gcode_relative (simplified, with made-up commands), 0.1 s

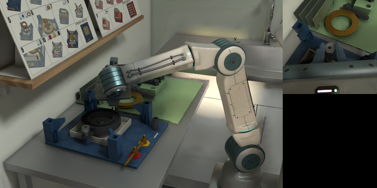R 519 97 93, 33 -69 -64, -90 -44 0, 24. Base. Camera 58 1060 623, 31 -84 -43, -94 -34 -1

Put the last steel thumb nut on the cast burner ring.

G91 G1 X-0.1 Y-0.2 Z-3.5 A0.0 B0.0 C0.0 S0.0
